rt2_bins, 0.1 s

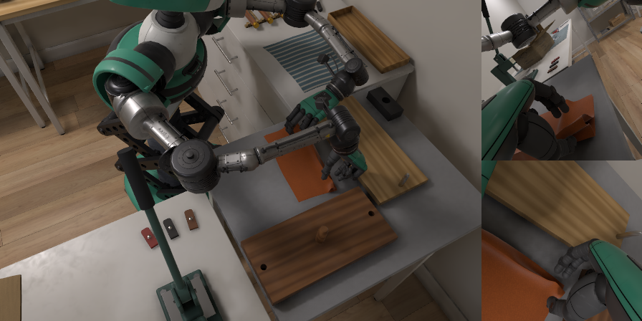R 614 -147 918, -23 -31 -92, 68 63 -37, 34, tips 15 22 124, 24 71 125, 6 72 125, -10 41 64, -22 39 58. L 475 -34 917, -24 -32 -92, 47 79 -40, 34, tips 15 -22 124, 24 -71 125, 7 -72 125, -10 -41 64, -22 -39 58. Base. Camera 608 -748 1784, -22 52 -82, 92 40 0

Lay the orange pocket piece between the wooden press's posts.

0 131 132 131 134 119 129 162 128 128 128 128 128 128 128 128 128 128 128 128 128 128 128 131 132 131 134 119 130 163 128 128 128 128 128 128 128 128 128 128 128 128 128 128 128 128 128 128
